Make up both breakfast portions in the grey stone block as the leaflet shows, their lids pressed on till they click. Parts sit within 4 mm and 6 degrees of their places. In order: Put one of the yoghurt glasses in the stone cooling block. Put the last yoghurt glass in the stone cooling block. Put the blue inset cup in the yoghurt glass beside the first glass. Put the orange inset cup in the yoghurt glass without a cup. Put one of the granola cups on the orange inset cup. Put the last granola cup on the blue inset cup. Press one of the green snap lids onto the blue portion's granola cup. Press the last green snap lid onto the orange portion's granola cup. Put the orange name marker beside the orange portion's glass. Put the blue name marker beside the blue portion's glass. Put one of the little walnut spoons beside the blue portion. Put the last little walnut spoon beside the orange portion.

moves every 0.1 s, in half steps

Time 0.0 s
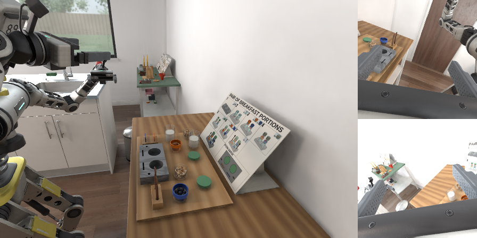C527 R439514381544507590587523456110e416565284 L405560469537507407408492463110e335605502

hold
B505500503
B519500510
B533501518
B541501522
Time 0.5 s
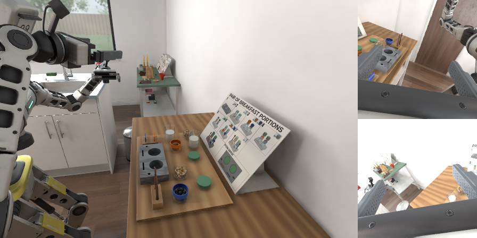C527 R448514389541507591588523459110e425565289 L411560476540507409409492459110e338605505

B537501520
B523500513
hold
hold
hold
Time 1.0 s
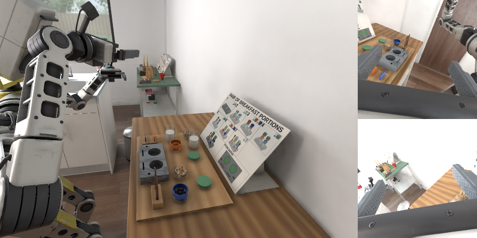C527 R455514396538507592590523462110e439565298 L415560482543507410410492457110e342605510

hold
hold
hold
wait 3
R502504502498500502500
R509514507497500506500
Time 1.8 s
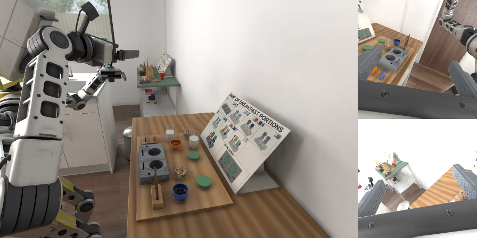C527 R455515396538508592589523462110e439565298 L415560482543507410410492457110e342605510

R516528516494502513500
R523544525490502519500e516502518
R528558531485504526500e519498520 Le498498500
R531574536482506531500e523498525
R529588541476508533500e528498533 Le498498502
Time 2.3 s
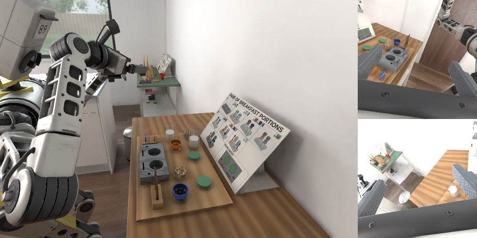C527 R461527403537525589582536456110e443565303 L415560482543507410410492457110e342605510

R528602545472508536500e531496536 Le498502502
R524610543468510534500e531494542 Le500502502
R521616540464514533500e530490547
R516618532459518529500e531486551
R511616523457520526500e528484549
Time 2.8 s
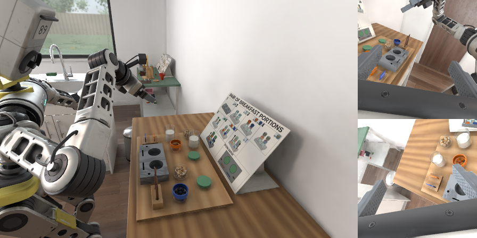C527 R467557414533561572564541435110e451563314 L415560482543507410410492456110e342605510

R508612513456520522500e524482545
R508604503458522515500e520478546
R509592493459524509500e518480544
R508578487462522505500e515484538
R508564483466520500500e511480539
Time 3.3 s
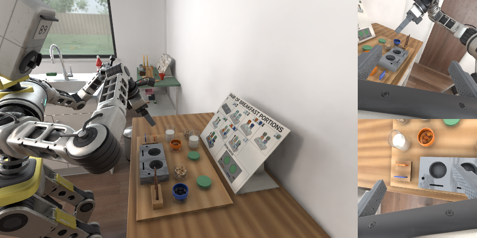C527 R469584414535587536544519412110e456558326 L415560482543507410410492456110e342605510

R508550481469516498500e508480531
R508536483477514497500e505484526
R506524487484510498500
R503514492490506499500
R501506496496502499500
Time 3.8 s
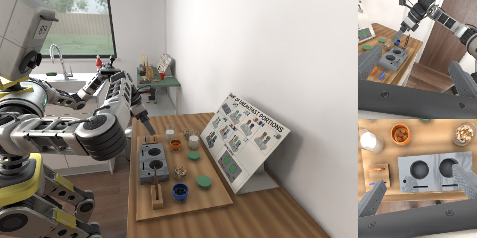C527 R471593410539591514533500406110e458555332 L415560482543507410410492456110e342605510

hold
hold
R506498513502494500500
R512498529502488500491
R521510554500486498500
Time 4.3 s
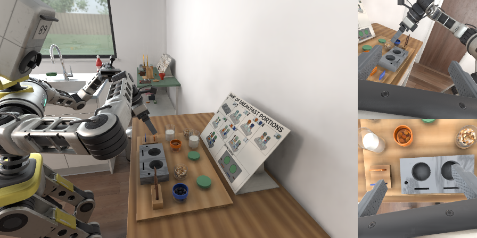C527 R473593413539590516537500407101e458555334 L415560482543507410410492457110e342605510

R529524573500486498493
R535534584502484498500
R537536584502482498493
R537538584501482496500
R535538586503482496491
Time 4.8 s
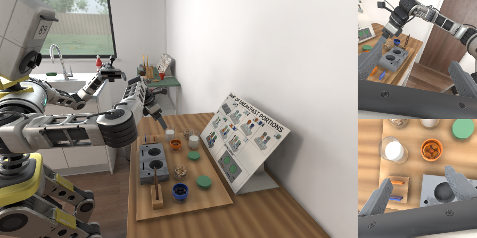C527 R481601434538590522550500414087e461559350 L415560482543507410410492456110e342605510

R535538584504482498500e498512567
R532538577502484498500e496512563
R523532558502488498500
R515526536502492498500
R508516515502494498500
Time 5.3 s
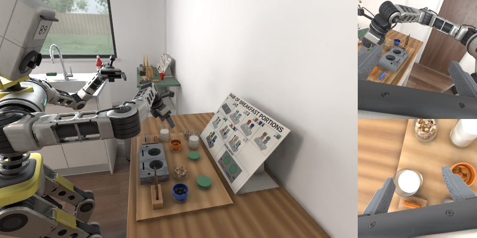C527 R488610451537589528561500420078e460563365 L415560482543507410410492456110e342605510

hold
R500500500
hold
R498500502
R486498504500498500500
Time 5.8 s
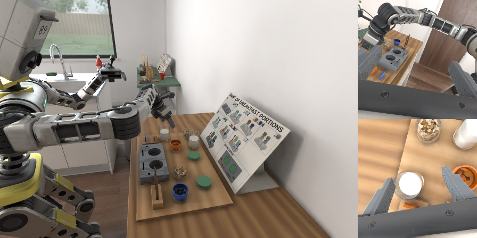C527 R488611452537589529562500421078e460564365 L415560482543507410410492457110e342605510

R472498505500496500500
R467498508498496502500
R469500508498496502500
R480500504
R492500501
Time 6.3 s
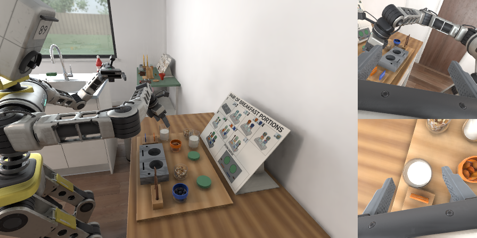C527 R481611454535589529564500423078e460563366 L415560482543507410410492457110e342605510

hold
hold
R502514504
R507528505
R509540507
R509540507
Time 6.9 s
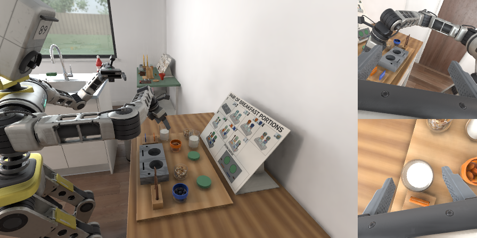C527 R482614455535589529564500423078e460566367 L415560482543507410410492457110e342605510

R507534505
R505524505
hold
R500504500
hold
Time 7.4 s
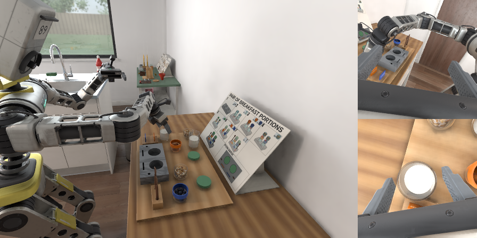C527 R483621456535589529564500423078e460569368 L415560482543507410410492457110e342605510

R500500500500500500464
hold
hold
hold
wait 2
R500480500
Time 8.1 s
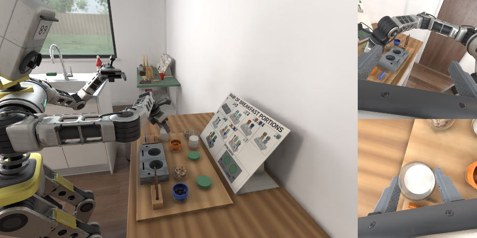C527 R483621456535589529564500423055e460569368 L415560482543507410410492457110e342605510

R499458494
R495438472502502500500
R489438445
R484456419500502500500
R480478406
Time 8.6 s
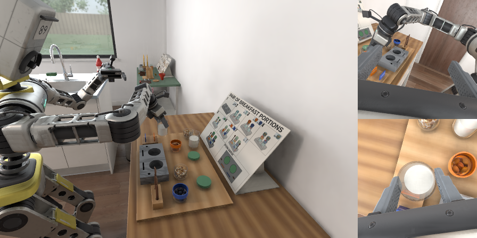C527 R481608445535589529563500423055e461563357 L415560482543507410410492457110e342605510

R479492400498502500500
R479496400
R480498402500502500500
R480502406500504500500e480500406
R485512429e481500430 Le504502498
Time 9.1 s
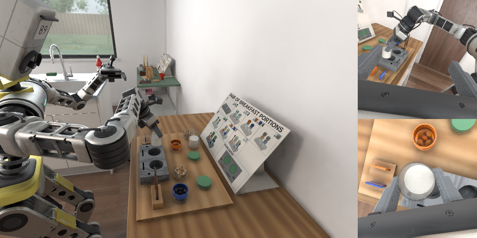C527 R476607419536589529562500422055e459563332 L415560482543507410410492457110e341604510

R491520457
R496516480
hold
hold
R500500500
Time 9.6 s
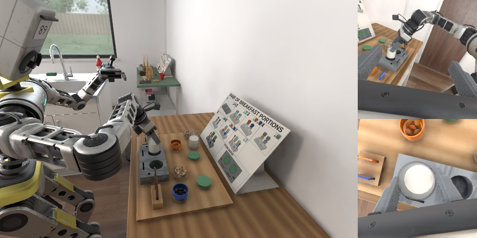C527 R475610414536589528562500421055e457564326 L415560482543507410410492457110e342605510

R500502500
R500508500
R498516498
R498524498
R500528500
